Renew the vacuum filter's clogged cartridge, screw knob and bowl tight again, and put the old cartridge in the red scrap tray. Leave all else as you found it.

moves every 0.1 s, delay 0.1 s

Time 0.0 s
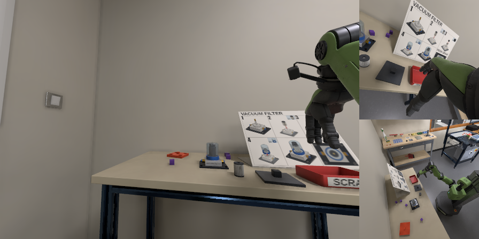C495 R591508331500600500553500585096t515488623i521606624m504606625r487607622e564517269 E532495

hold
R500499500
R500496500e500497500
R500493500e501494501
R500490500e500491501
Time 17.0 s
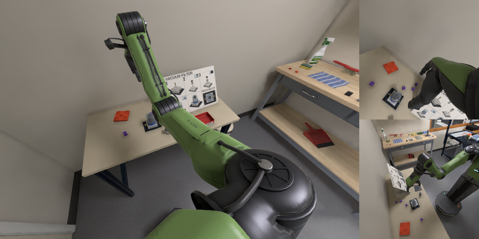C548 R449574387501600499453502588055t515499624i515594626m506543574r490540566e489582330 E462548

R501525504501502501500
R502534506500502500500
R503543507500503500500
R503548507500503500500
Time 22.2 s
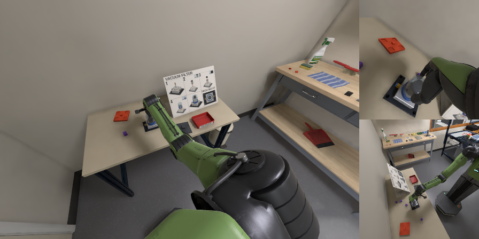C548 R449652394500600500458500591033t514513624i515578625m506544565r490542557e503615314 E462548

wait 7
Rt501510499i501491499m500500501r500500501
Rt500496500i500504500m500500502r500499502
Rt500495500i500505500m500500503r500499503
Rt501496500i499504500m500500503
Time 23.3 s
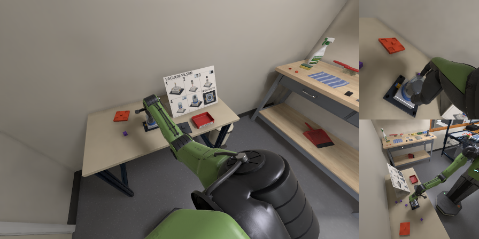C548 R449652394500600500458500591038t514510624i515581625m506544565r490541558e503615314 E462548

Rt502498500i498502500r500500502
Rt503499500m500500502
Rt502501500i499498500r500500502
Rt501508500i501492500
Rt500517499i502483499m500500501
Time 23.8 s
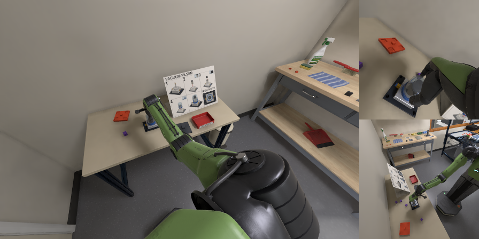C548 R449652394500600500458500591039t517509624i513582625m506544568r490541561e503615314 E462548

Rt500522497i503479497
Rt495520497i503479497m500500501
Ri504480496r500500501
Rt493521497i505479496m500500501
Rt493522496i507479495
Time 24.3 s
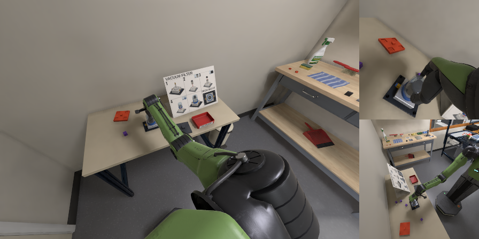C548 R449652394500600500458500591034t515513624i515578626m506544569r490541562e503615314 E462548

Rt491524497i507478495
Rt490525497i507477495
Rt490526497i506477495
Rt492527497i503476495
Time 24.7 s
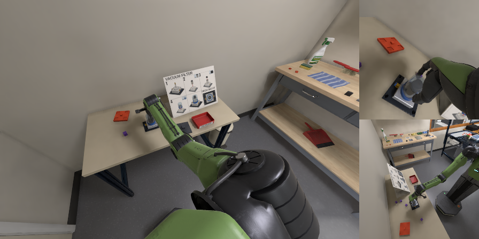C548 R450652395500600500459500591030t506516625i528576626m506544570r490541562e503615314 E462548

Rt496526498i499476495
Rt493502500i504496500
Rt496498500i504501500
Rt497497499i502503500
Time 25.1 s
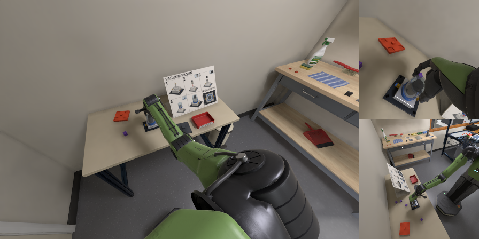C548 R449652394500600500458500591025t492519624i537572625m506544570r490541562e503615314 E462548

Rt503495500i496505500
Rt513492501i487508500
Rt521491501i479508500
Rt521494500i480505500
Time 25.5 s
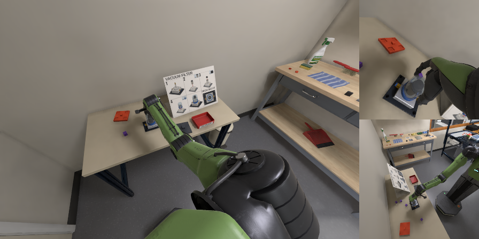C548 R449652394500600500458500591036t504512625i525581626m506544570r490541562e503615314 E462548

Rt513502499i489497500
Rt505513499i497487499
Rt502520497i502479497
Rt496520497i503479497
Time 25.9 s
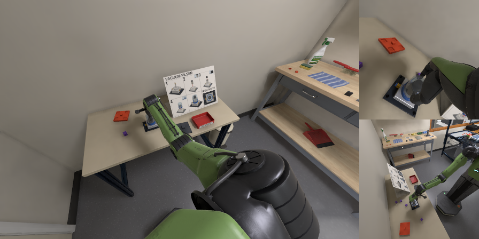C548 R449652394500600500458500591034t516513624i513579625m506544570r490541562e503615314 E462548

Rt496520497
Rt495520497i504479496
Rt495521497i506479496
Rt495523497i507478495
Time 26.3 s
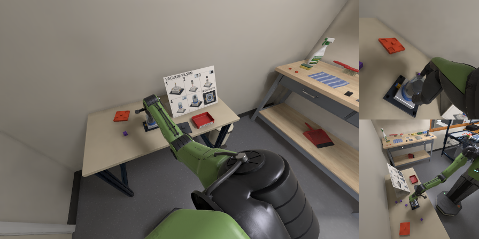C548 R449652394500600500458500591033t510513624i517578626m506544570r490541562e503615314 E462548

Rt495524497i506478495
Rt497526498i504477495
Rt499526499i502477495
Rt501526499i499477495
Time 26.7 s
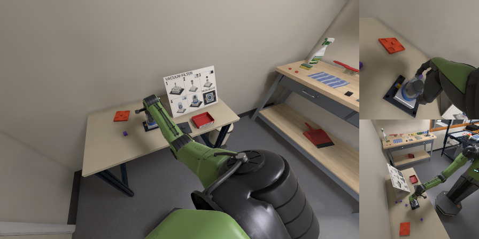C548 R449652394500600500458500591026t497518624i531574626m506544570r490541562e503615314 E462548

Rt496503500i505496500
Rt497499500i504500500
Rt497497500i503502500
Rt500496500i499504500
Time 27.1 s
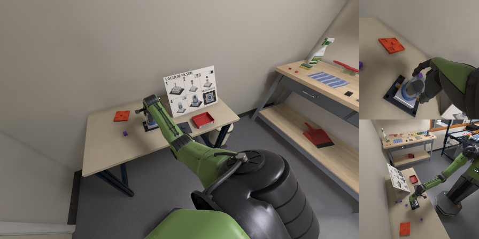C548 R449652394500600500458500591026t491518624i538573626m506544570r490541562e503615314 E462548

Rt509493501i491508500
Rt519491501i482509500
Rt522493500i478506500
Rt516498499i485500500
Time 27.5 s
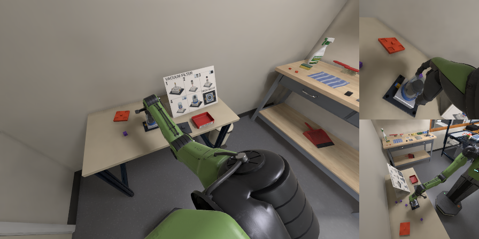C548 R449652394500600500458500591039t509510625i520583626m506544570r490541562e503615314 E462548

Rt508508499i494491499
Rt503518498i501482498
Rt501522497i502479497
Rt496520497i503480497
Rt495520497i504480496
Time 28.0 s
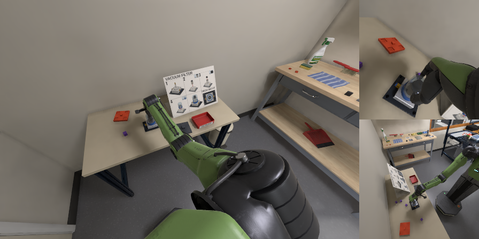C548 R449652394500600500458500591033t516513624i513578625m506544570r490541562e503615314 E462548

Rt495521497i506479496
Rt495522497i507479495
Rt495524497i506478495
Rt496525498i504478495
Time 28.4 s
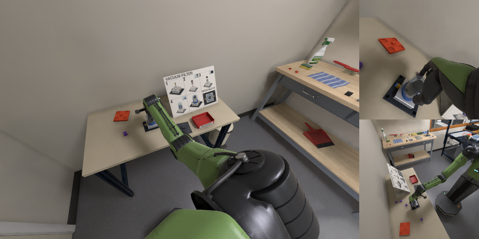C548 R449652394500600500458500591032t506514624i522577626m506544570r490541562e503615314 E462548

Rt498526498i502477495
Rt500526499i500477495
Rt503525499
Rt497501500i504499500
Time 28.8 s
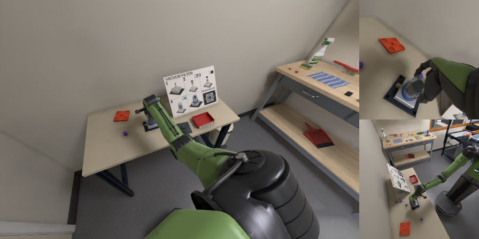C548 R449652394500600500458500591023t494521624i534572625m506544570r490541562e503615314 E462548

Rt497497500i504502500
Rt498496500i502503500
Rt505494500i495506500
Rt515492501i485509500
